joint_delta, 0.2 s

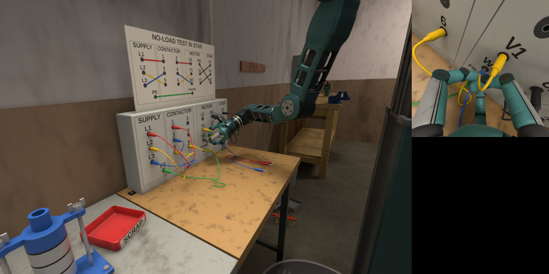R joints 31 12 75 64 -89 18, 561 -74 111, 81 20 -55, 26 -96 4, 8, tips 0 -12 139, -9 -5 125, -12 7 140. Torso joints 743. Base. Camera 47 667 381, 56 -79 -27, -82 -57 -4

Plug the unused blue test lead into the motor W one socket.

R498507492500503500508t500524479i495497493m530483469 B500500500
